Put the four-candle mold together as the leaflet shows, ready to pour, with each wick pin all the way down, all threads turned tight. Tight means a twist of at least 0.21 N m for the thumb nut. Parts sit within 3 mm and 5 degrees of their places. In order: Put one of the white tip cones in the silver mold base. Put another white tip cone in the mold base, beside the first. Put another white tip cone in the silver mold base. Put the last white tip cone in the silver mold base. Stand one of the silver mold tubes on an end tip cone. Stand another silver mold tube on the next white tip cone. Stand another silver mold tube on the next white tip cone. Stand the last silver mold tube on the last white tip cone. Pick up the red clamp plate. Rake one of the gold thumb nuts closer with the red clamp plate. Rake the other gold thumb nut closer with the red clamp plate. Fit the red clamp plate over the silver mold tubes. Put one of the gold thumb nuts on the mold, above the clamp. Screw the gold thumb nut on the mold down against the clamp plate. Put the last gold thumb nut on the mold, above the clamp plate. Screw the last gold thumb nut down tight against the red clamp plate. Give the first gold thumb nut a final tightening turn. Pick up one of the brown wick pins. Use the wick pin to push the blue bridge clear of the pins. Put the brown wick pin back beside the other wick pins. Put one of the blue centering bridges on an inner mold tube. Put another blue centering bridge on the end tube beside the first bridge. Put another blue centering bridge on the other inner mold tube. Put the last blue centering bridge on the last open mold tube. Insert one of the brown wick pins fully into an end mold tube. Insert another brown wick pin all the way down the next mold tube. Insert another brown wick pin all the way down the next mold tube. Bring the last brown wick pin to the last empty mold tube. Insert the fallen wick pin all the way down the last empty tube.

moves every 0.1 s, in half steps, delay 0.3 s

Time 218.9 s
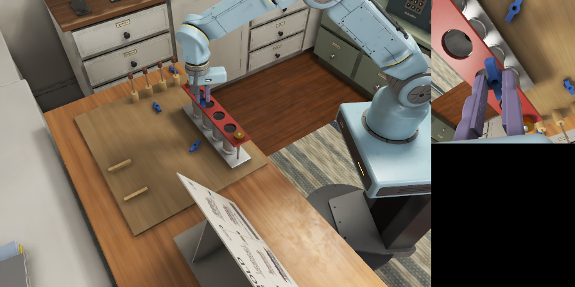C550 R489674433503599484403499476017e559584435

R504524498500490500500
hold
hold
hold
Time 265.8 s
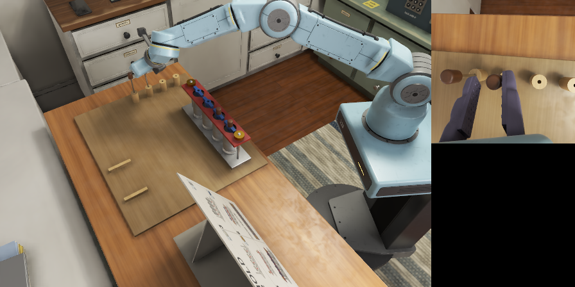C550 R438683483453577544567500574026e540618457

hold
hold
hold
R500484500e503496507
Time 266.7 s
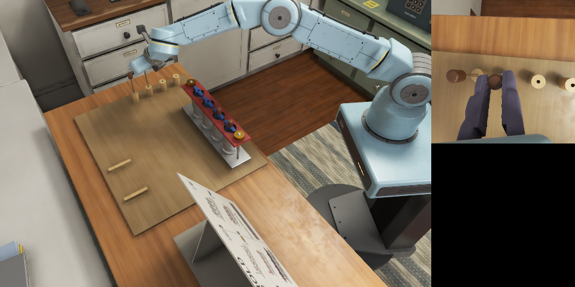C550 R438680483453577543567499574014e541617458

R577462442500530500500
R584472440500534500500
R584476440501536498500
R585476438501536498500e536446452
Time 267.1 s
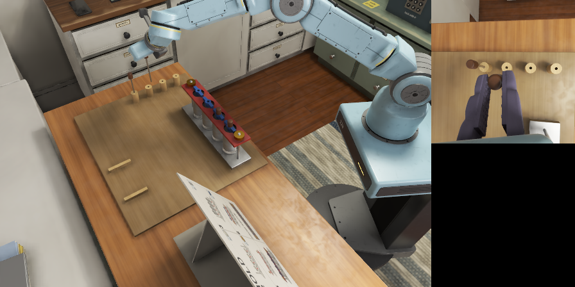C550 R444663478456576548574500568014e546603453

R585476438500536500500
R586476436500536500500
R585476433501536498500
R584476435501536498500
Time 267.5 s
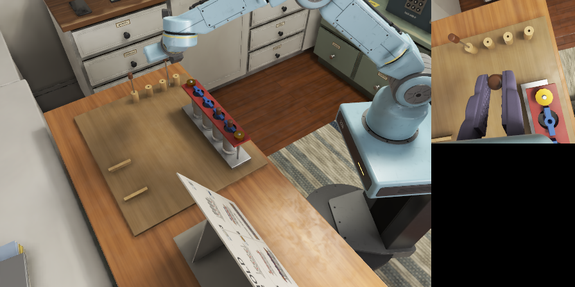C550 R463657465470576558589500547014e555589442

R583476437500534500500
R577480442498532499500
R555496459499522497500
R527514479501512498500
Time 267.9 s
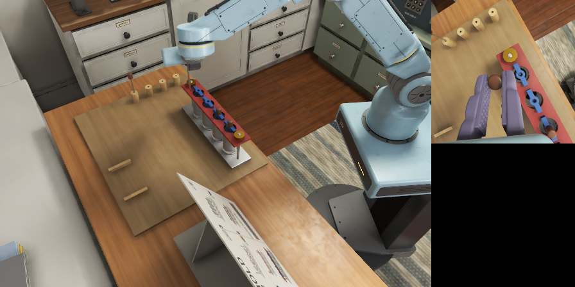C550 R481651451486576564598500522014e563579431

R510516492
R504506498500502500500
hold
hold
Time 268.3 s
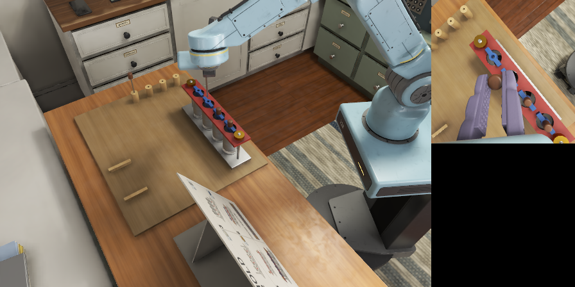C550 R493649442496576565600500506014e567576426

R497508501
R497516501501500503500
R499520502
R500520500
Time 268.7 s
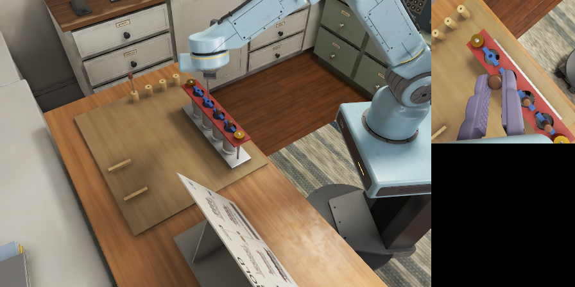C550 R494650442497576565600500505014e567576426

R500534500
R500552500
R500566500
R498568499
